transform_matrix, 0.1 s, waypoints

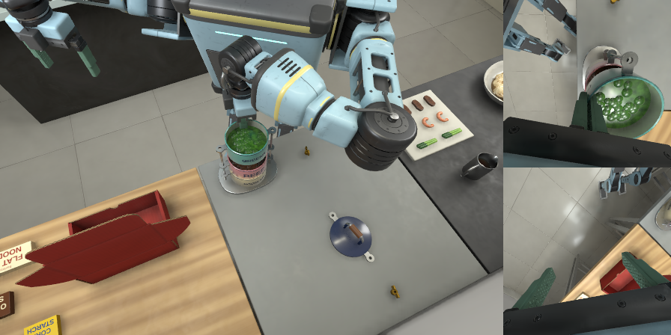R 310 -379 339, 0 0 -100, 0 100 0, 110. L 259 7 184, 2 -1 -100, 90 43 1, 3. Base. Camera 719 149 817, -46 -12 -88, -24 97 -1
right matrix: -1.000 -0.002 0.004 0.310 -0.002 1.000 0.005 -0.379 -0.004 0.005 -1.000 0.339; gripper: 0.110
left matrix: -0.435 0.900 0.018 0.259 0.900 0.435 -0.005 0.007 -0.013 0.014 -1.000 0.184; gripper: 0.003
base: 0.000 0.000 0.000

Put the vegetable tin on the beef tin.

right matrix: -1.000 0.001 0.000 0.310 0.001 1.000 0.000 -0.380 0.000 0.000 -1.000 0.340
left matrix: -0.428 0.904 0.020 0.259 0.904 0.428 -0.002 0.007 -0.011 0.018 -1.000 0.179; gripper: 0.000
